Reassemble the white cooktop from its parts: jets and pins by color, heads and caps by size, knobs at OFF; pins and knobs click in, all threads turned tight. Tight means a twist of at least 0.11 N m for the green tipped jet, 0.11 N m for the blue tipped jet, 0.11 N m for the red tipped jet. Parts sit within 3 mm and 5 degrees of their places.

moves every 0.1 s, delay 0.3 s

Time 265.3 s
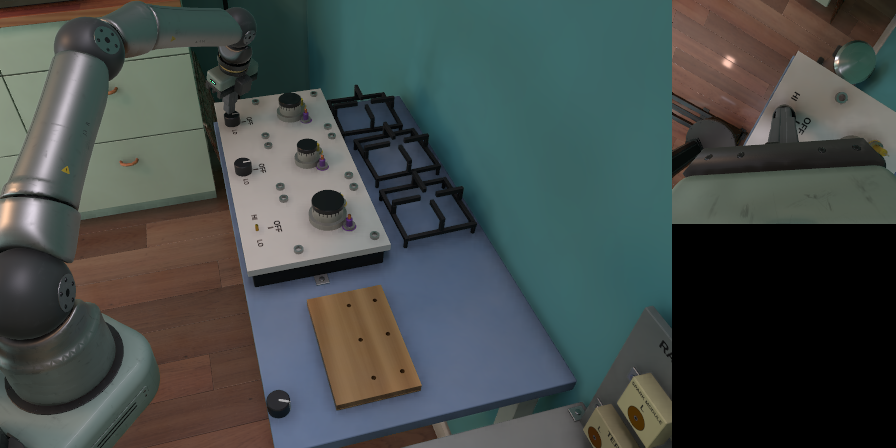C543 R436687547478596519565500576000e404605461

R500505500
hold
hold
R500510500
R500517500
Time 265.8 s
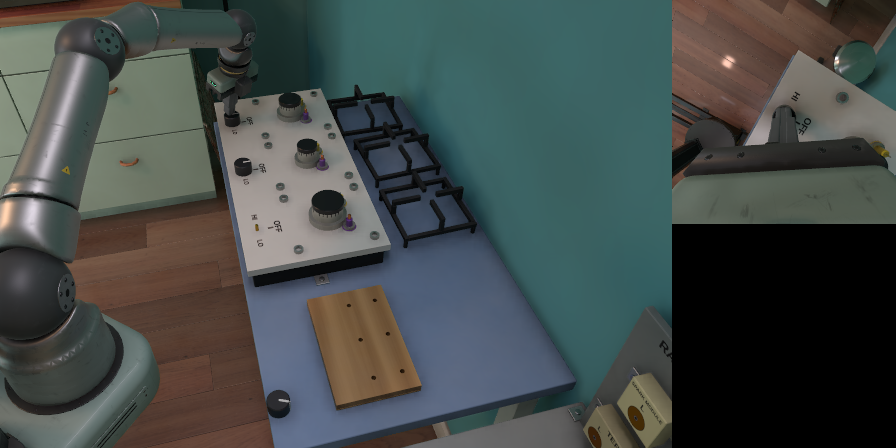C543 R436688547478596519565500576000e404605462

R500524500
R500531500
R500531500
R501503503500500500510
R501503503500500500505
hold
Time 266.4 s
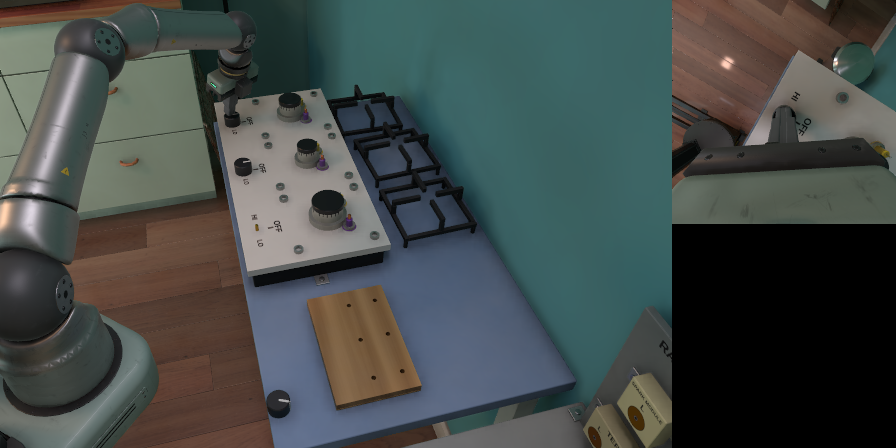C543 R436689547478595521565498576000e405606462

hold
hold
hold
hold
R500504501
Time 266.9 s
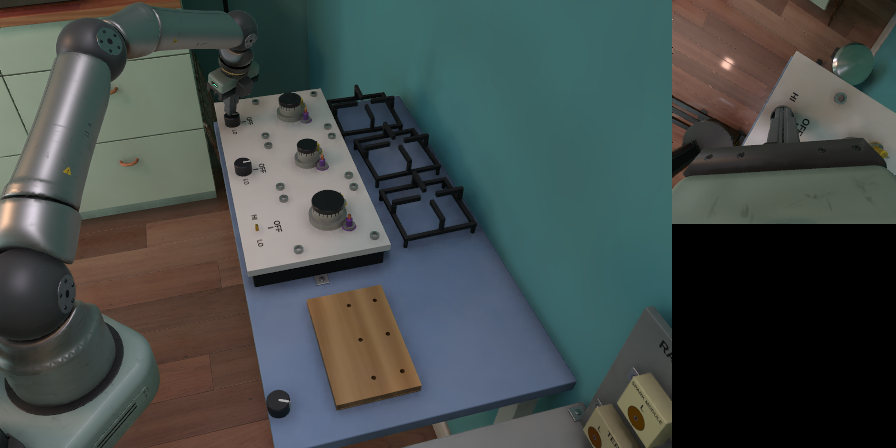C543 R436688548478595521565499576000e405605461

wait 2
R500503496500499500500
R502501491
R504498480499497500500
R507494471499496499500
R508488466500495499500
R508486461499494499500
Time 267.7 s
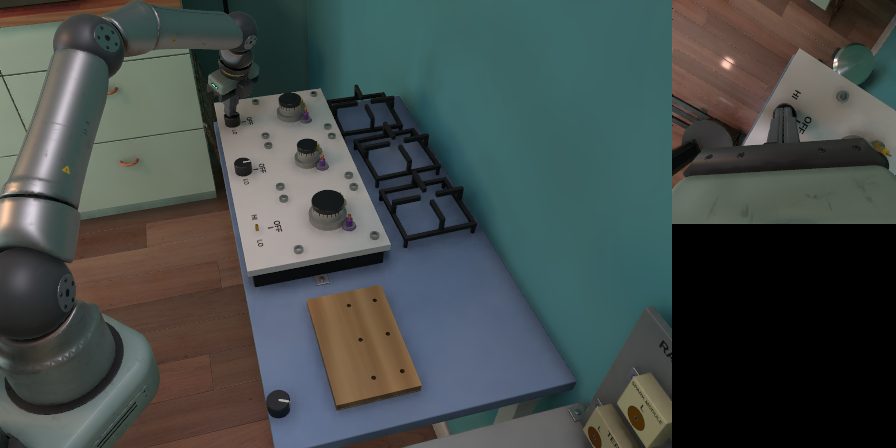C543 R437688542477595520562499578000e405602460

R509487459499493499500
R510488459499493499500e498474483
R510490458499494500500e498476483
R510493456499493500540
R511497454499492499540
